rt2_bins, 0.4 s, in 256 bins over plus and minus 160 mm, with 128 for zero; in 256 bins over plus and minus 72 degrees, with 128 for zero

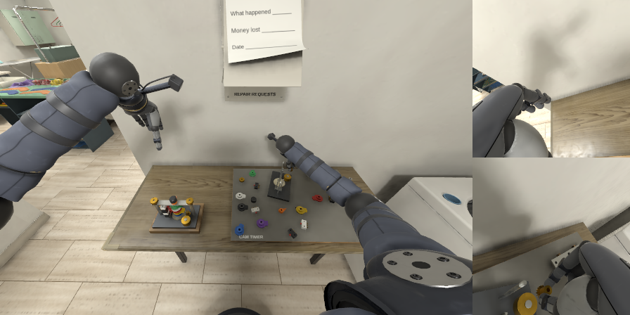R 564 -487 963, 1 -3 -100, 17 -98 3, 1, tips 15 35 124, 16 57 125, 7 45 62, -10 42 56, -22 42 51. L 609 51 1242, 0 0 -100, -100 0 0, 96, tips 15 12 123, 21 -106 124, 4 -106 125, -13 -107 122, -28 -104 102. Base. Camera 130 -30 1511, 71 -27 -65, -35 -94 0

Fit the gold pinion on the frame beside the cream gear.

0 141 156 106 128 128 123 255 128 128 128 128 128 128 128 128 128 128 128 128 128 128 128 128 128 128 128 128 128 0 128 128 128 128 128 128 128 128 128 128 128 128 128 128 128 128 128 128
